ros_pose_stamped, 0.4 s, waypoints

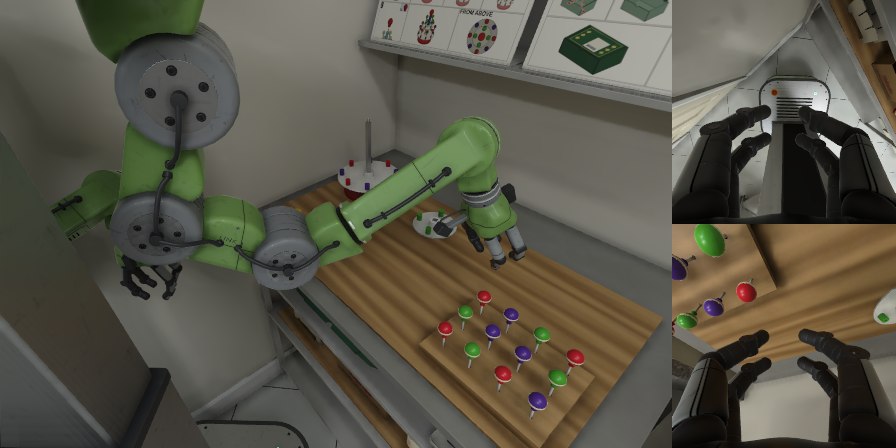R 224 -631 142, 15 -37 -92, 94 33 2, 32, tips 18 -24 146, 18 24 146, -18 24 146, -18 -24 146. L 241 70 25, 0 0 -100, 0 -100 0, 29, tips 18 23 147, 18 -22 146, -18 -22 146, -18 22 146. Base. Camera -320 -386 619, 80 7 -60, 5 -100 -6
right_pose: {position: {x: 0.2238, y: -0.6309, z: 0.1422}, orientation: {x: 0.569, y: 0.797, z: -0.109, w: 0.171}}
right_gripper: {position: 0.0319}
right_thumb: {thumb_x: 0.0184, thumb_y: -0.0236, thumb_z: 0.1465}
right_index: {index_x: 0.0184, index_y: 0.0243, index_z: 0.1465}
right_middle: {middle_x: -0.0184, middle_y: 0.0236, middle_z: 0.1463}
right_ring: {ring_x: -0.0184, ring_y: -0.0237, ring_z: 0.1463}
left_pose: {position: {x: 0.2409, y: 0.0695, z: 0.0251}, orientation: {x: -1.000, y: 0.001, z: 0.000, w: 0.001}}
left_gripper: {position: 0.0292}
left_thumb: {thumb_x: 0.0184, thumb_y: 0.0228, thumb_z: 0.1466}
left_index: {index_x: 0.0184, index_y: -0.0225, index_z: 0.1463}
left_middle: {middle_x: -0.0184, middle_y: -0.0225, middle_z: 0.1463}
left_ring: {ring_x: -0.0184, ring_y: 0.0225, ring_z: 0.1463}
base: {forward: 0.0000, left: 0.0000, turn_left: 0.000}

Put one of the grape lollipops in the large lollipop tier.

right_pose: {position: {x: 0.1292, y: -0.6579, z: 0.1263}, orientation: {x: 0.609, y: 0.773, z: -0.109, w: 0.138}}
right_gripper: {position: 0.0320}
right_thumb: {thumb_x: 0.0184, thumb_y: -0.0237, thumb_z: 0.1465}
right_index: {index_x: 0.0184, index_y: 0.0244, index_z: 0.1464}
right_middle: {middle_x: -0.0184, middle_y: 0.0235, middle_z: 0.1463}
right_ring: {ring_x: -0.0184, ring_y: -0.0235, ring_z: 0.1463}
left_pose: {position: {x: 0.2408, y: 0.0694, z: 0.0252}, orientation: {x: -1.000, y: 0.001, z: 0.000, w: 0.001}}
left_gripper: {position: 0.0293}
left_thumb: {thumb_x: 0.0184, thumb_y: 0.0234, thumb_z: 0.1469}
left_index: {index_x: 0.0184, index_y: -0.0226, index_z: 0.1470}
left_middle: {middle_x: -0.0184, middle_y: -0.0226, middle_z: 0.1470}
left_ring: {ring_x: -0.0184, ring_y: 0.0226, ring_z: 0.1470}
